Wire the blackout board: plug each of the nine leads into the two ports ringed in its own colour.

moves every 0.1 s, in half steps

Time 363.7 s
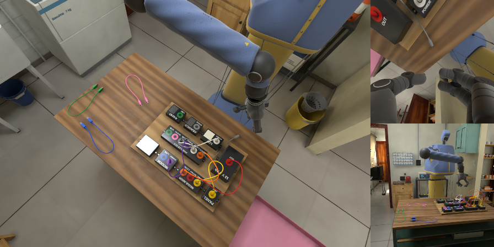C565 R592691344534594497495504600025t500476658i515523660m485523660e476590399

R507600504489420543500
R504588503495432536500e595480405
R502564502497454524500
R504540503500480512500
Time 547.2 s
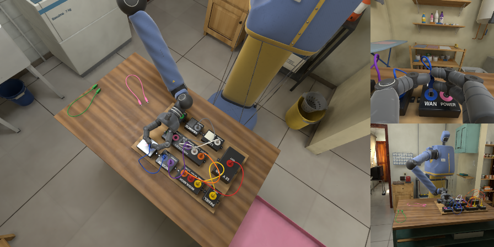C565 R475709318441521422421501561003t500484660i515507660m485513660e457621440

R505506505507500497500e492508531
R502506502t500516490i500488493m500487494e494514527
R502504498t500515491i500489494m500488494e498518520
R501506496e498518520
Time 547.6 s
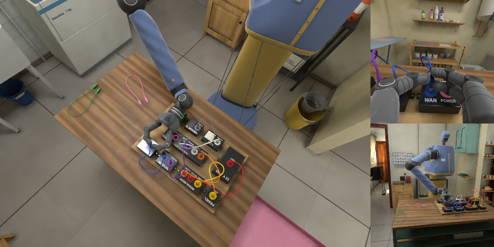C565 R475711318441524423421500561003t500484660i515507660m485512660e457623444

R502506498e498518520
R504496503e499502504
R502498500t500517489i500487493m500487493
hold
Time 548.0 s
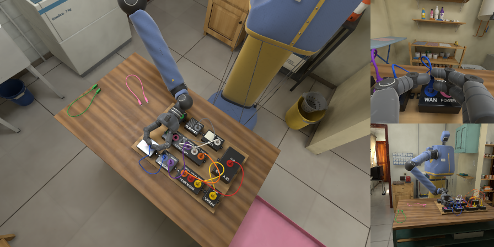C565 R475711318441524423421500561003t500484660i515507660m485512660e457624445

hold
hold
hold
Ri500487492m500486493
R502498500t500520487i500485491m500485492
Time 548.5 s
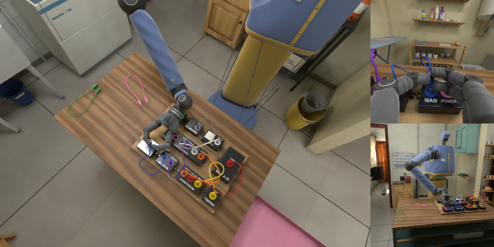C565 R475711318441524423421500561002t500484660i515506660m485512660e456624445

R502496500t500520486i500484490m500484491e499512516
R502496502e497518524
R501496504e497518524
R503498505t500519487i500486491m500485492e497516524
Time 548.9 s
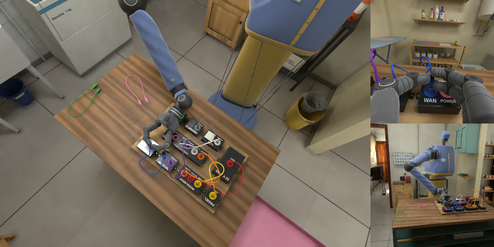C565 R474711318441524423421500561002t500484660i515506660m485512660e456627448

R504500503t500516490i500488493m500488494e500518518
R505504503498500500500t500515490e503522515
R507504506e503522515
R507508507t500518488i500487492m500486492e503522513
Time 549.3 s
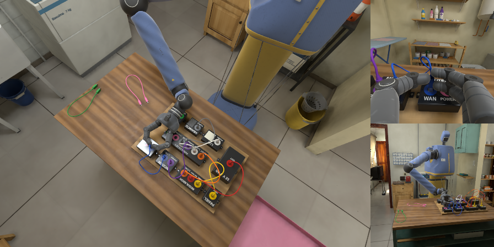C565 R475712319441524423421501561002t500484660i515506660m485512660e457630451

R505512505t500520487i500485491m500485491e503522515
R505514503t500521486i500484491m500484491e503522515
R504498501e498494502
hold
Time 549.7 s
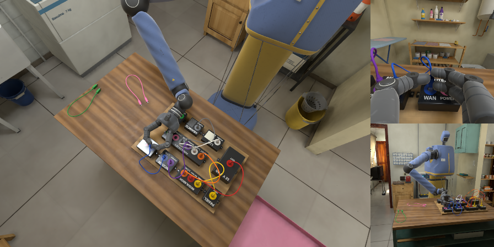C565 R475712319441524423421501561002t500485660i515506660m485512660e457632453

R504498501m500484491
hold
hold
hold
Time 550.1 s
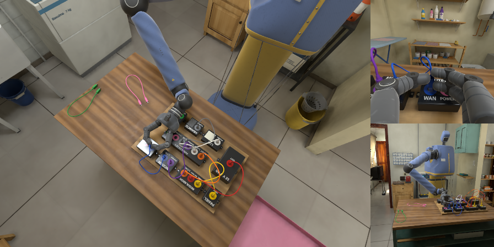C565 R475712319441524423421501561002t500485660i515506660m485512660e457631452

R507498504
R511500506e500510510
R513504509502500500500e501516516
R511508508e502520519
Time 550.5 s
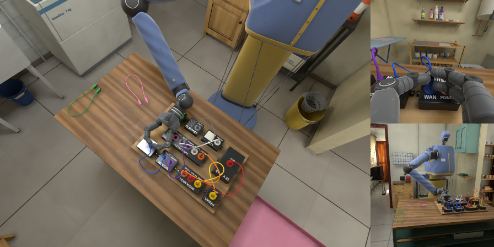C565 R475712319441524423421500561002t500485660i515506660m485512660e457633453

R509512508e503520517
R507516506
R507522506502498500500
R502498500500500500500
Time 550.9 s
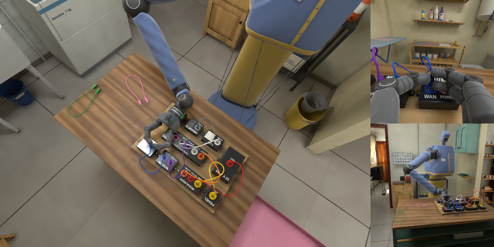C565 R475712319441524423421500561002t500485660i515506660m485512660e457635455

hold
hold
hold
hold
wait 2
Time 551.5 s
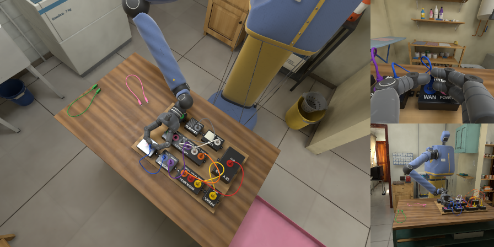C565 R475712319440524423421500561002t500485660i515507660m485512660e457636455

R506496501
R506494501
R506492499500498500500
hold
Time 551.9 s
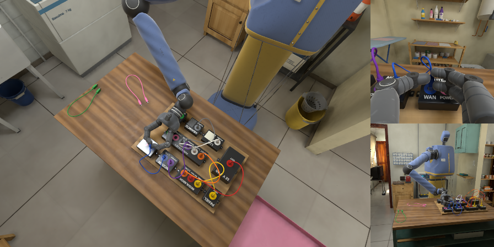C565 R475712319441524423421500561002t500485660i515506661m485512660e457635456

R506496501e498492500
R504502501t500519487i500485491m500486492
R504506501t500516490i500487493m500488494
R504510501t500517489i500487492m500487493
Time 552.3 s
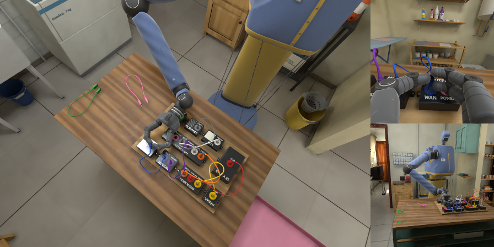C565 R475711319441524423421500561002t500485660i515507661m485512660e457635455

R504512501t500519487i500485491m500486492
R502498500t500520486i500484490m500484491
Rt500521485i500483489m500483490
R504498499
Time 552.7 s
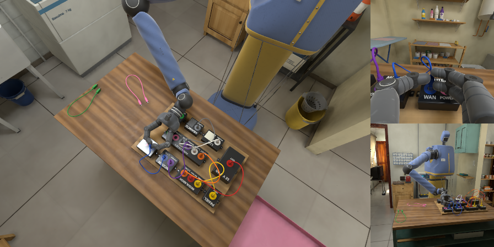C565 R475712319441524423421500561002t500485660i515507661m485512660e457635456

Rm500483491
hold
hold
hold
R506498499500504500500
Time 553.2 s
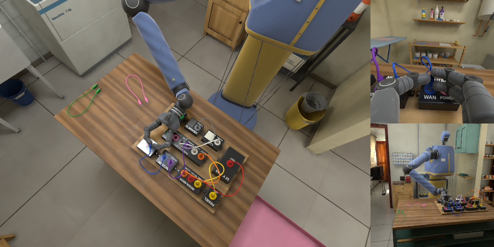C565 R475712319441524423421500561002t500485660i515507661m485512660e457635455

R506496499500508500500
R506496499500512500500
R506496499498512500500
R506498499
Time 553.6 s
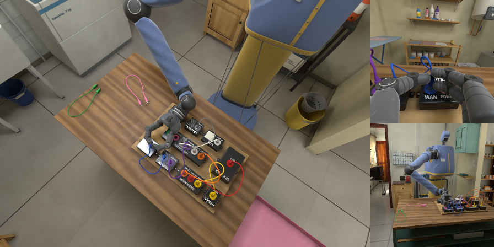C565 R475712319436525428425500566002t500485660i515507661m485512661e459638451

R506502499
R504504499500502500500
R504508499
R504512499
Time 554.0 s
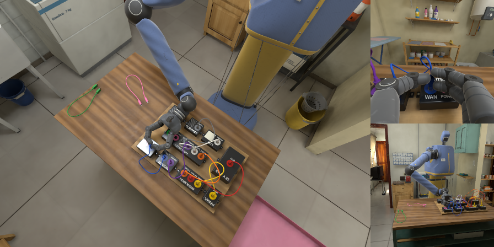C565 R475712319435525428426500567002t500485660i515507661m485512660e460639450

R502498500
R504490501
hold
hold
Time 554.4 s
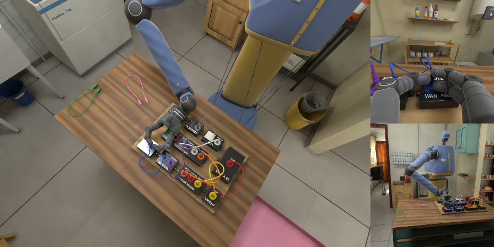C565 R475713319435525428426500567002t500485660i515506661m485512660e460639450

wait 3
R506492499
R504494501
R504498501
R504504501
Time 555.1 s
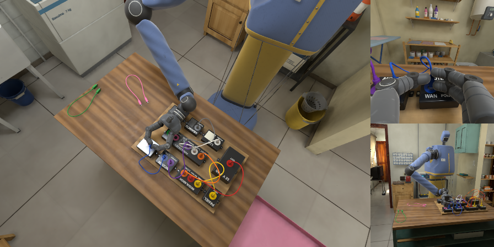C565 R475713319435525428426500567002t500485660i515506661m485512660e460639450

R504508501
R504512501
R504518501
R504520501
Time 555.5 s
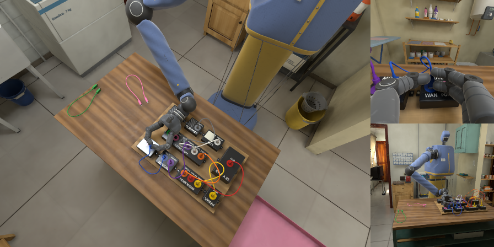C565 R475713319435524428426500567002t500485660i515506661m485512660e461640450

R504522501e505508497
R504520501e503504496
R502522500
hold
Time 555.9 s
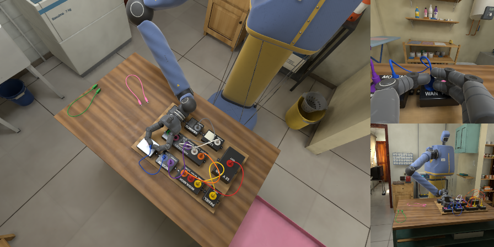C565 R475714319435524428426500567002t500485660i515506660m485512660e461641449

hold
R502500500500500500500
hold
hold
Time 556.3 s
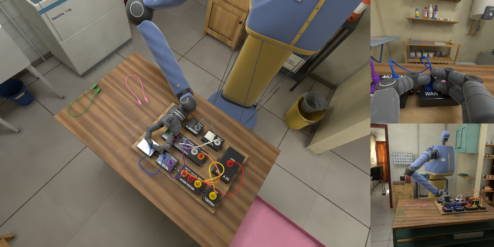C565 R475714319435524428426500567002t500485660i515506660m485512660e461641450

R502500500
R505494503
hold
hold
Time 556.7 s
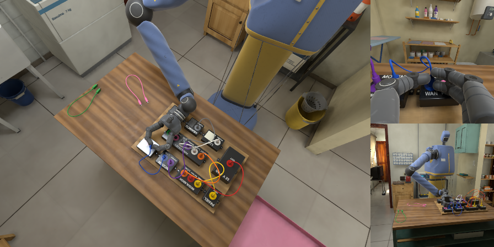C565 R475714319435524428426500567002t500485660i515506660m485512661e461641450

hold
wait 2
R504494503500500500500
hold
hold
